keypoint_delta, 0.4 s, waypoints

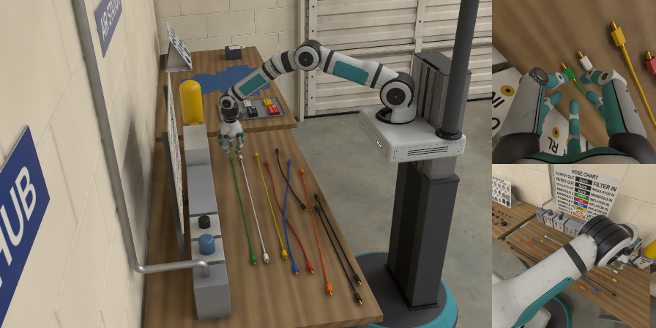R -117 1046 2010, -2 99 12, 13 13 -98, 44, tips 0 -30 147, 28 -9 146, 18 24 147, -17 24 147, -28 -9 146. Base. Camera 1118, -3 49 87, 100 5 0

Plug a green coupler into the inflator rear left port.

R494554508498499505502500496t500500500i501499500m500500500r500500500l500499500 B500500500
